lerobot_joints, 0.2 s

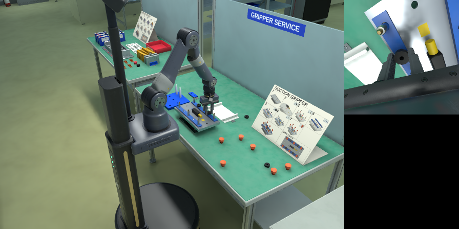R joints -7 45 103 0 32 -73, 448 47 91, 0 0 -100, -98 19 0, 28. Torso joints 582. Base. Camera -480 -1325 1140, 37 76 -54, 88 -47 -5
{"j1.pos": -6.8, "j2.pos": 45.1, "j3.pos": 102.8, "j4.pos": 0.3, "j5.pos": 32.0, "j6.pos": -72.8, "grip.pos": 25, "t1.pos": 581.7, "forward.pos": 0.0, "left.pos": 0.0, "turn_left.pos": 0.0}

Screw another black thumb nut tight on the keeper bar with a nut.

{"j1.pos": -6.7, "j2.pos": 45.1, "j3.pos": 102.7, "j4.pos": 0.3, "j5.pos": 32.1, "j6.pos": -44.9, "grip.pos": 0, "t1.pos": 581.7, "forward.pos": 0.0, "left.pos": 0.1, "turn_left.pos": 0.0}
